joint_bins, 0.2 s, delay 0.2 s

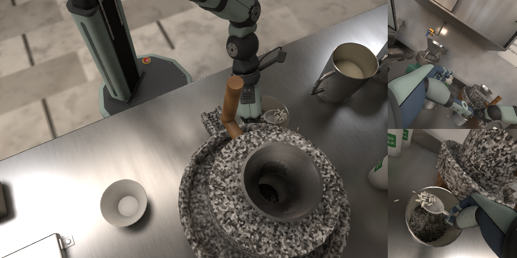R joints 118 24 26 94 55 10 52, 565 -337 88, 22 12 -97, 29 -96 -5, 0, tips 13 35 103, 14 44 105, 5 38 53, -8 30 52. L joints 138 38 22 98 -41 -14 27, 556 73 417, -16 -98 -12, -99 16 0, 81, tips 13 10 103, 18 -89 104, 3 -89 105, -11 -90 102. Torso joints 755. Camera 535 -717 768, -15 40 -91, 94 33 -1

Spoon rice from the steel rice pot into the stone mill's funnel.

132 130 129 130 129 125 127 2 128 128 128 128 128 128 128 128 128 128 128 128 128 128 128 128 128 128 128 255 128 128 128 128 128 128 128 128 128 128 128 128 128
